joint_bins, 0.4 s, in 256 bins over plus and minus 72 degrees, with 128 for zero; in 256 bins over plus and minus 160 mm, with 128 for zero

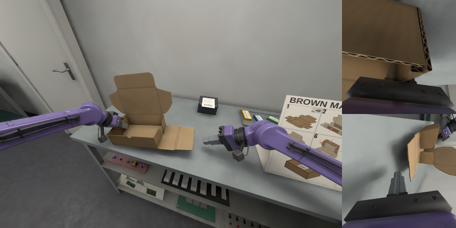R joints 128 92 62 134 -54 -54 76, 448 -195 63, 44 67 -59, 19 58 79, 0. L joints 134 47 43 100 -57 -45 37, 617 203 27, 50 -30 -81, 31 94 -16, 13. Torso joints 575. Base. Camera 136 -9 455, 80 -8 -60, -10 -100 0

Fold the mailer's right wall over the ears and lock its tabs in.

121 120 120 126 121 151 118 0 128 128 128 128 128 128 128 19 128 128 128 128
